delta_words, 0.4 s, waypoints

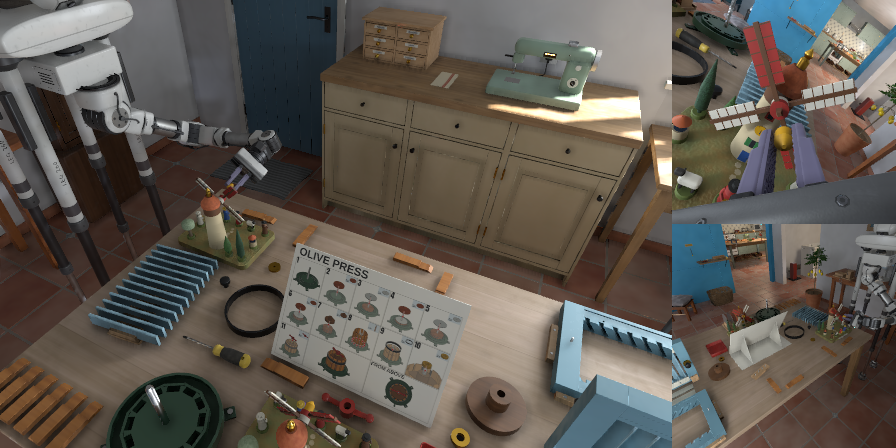R -315 798 1129, -46 22 -86, -70 -68 20, 17. Base. Camera 972, 1 64 77, 100 -2 0

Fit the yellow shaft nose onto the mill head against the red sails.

R right 2 near 6 tipnear 3 ccw 1 tipleft 2 close 2 B500500500
